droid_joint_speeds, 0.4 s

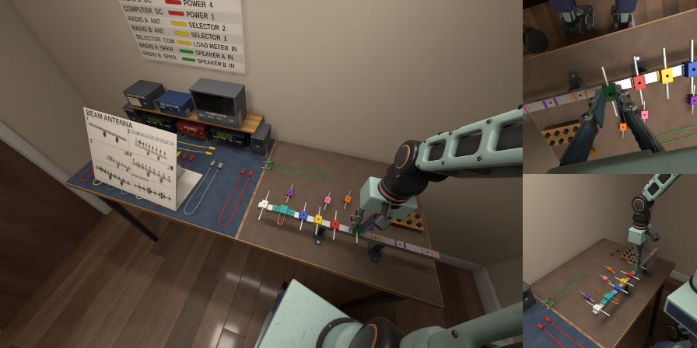R joints 11 7 23 136 -4 37 0, 339 65 138, 0 0 -100, -27 96 0, 19. Torso joints 346. Head 33 52. Camera -17 176 676, 52 34 -78, 55 -84 0

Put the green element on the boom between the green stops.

[0.00, 0.01, -0.01, 0.00, 0.00, -0.01, 0.01, 0.92, 0.000, 0.00, 0.00]
